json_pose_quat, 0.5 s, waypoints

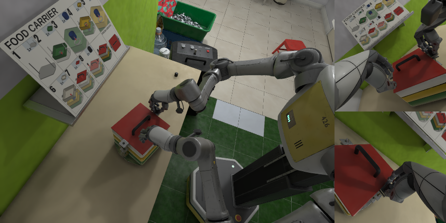R 637 -155 1008, 2 -1 -100, 97 -25 2, 12, tips 16 36 133, 26 64 136, 5 64 135, -11 58 132. L 645 40 1073, 27 -13 -95, -86 41 -30, 29, tips 15 -28 134, 25 -73 135, 7 -73 136, -11 -74 131. Base. Camera 652 384 1817, -7 -55 -83, -99 -9 14
{"right": {"position": [0.637, -0.155, 1.008], "rotation": [0.012, 0.789, 0.614, 0.004], "gripper": 0.012, "thumb": [0.016, 0.036, 0.133], "index": [0.026, 0.064, 0.136], "middle": [0.005, 0.064, 0.135], "ring": [-0.011, 0.058, 0.132]}, "left": {"position": [0.645, 0.040, 1.073], "rotation": [0.081, -0.529, 0.835, -0.130], "gripper": 0.029, "thumb": [0.015, -0.028, 0.134], "index": [0.025, -0.073, 0.135], "middle": [0.007, -0.073, 0.136], "ring": [-0.011, -0.074, 0.131]}, "base": [0.000, 0.000, 0.000]}

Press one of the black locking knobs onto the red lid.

{"right": {"position": [0.637, -0.156, 1.011], "rotation": [0.012, 0.792, 0.611, 0.000], "gripper": 0.000, "thumb": [0.019, 0.062, 0.124], "index": [0.023, 0.049, 0.130], "middle": [0.006, 0.056, 0.132]}, "left": {"position": [0.646, 0.040, 1.073], "thumb": [0.015, -0.029, 0.134], "index": [0.025, -0.074, 0.135]}}
